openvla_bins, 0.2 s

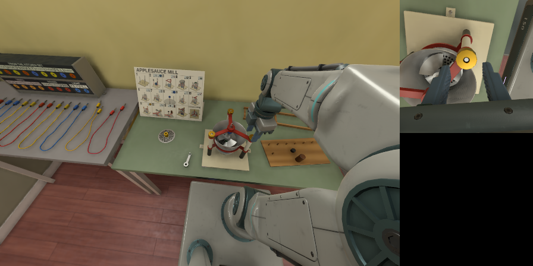R 206 4 527, 0 58 81, 12 81 -58, 41. Base. Camera 651, 0 -59 -81

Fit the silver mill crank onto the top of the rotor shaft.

108 127 125 126 115 110 74 128 128 128
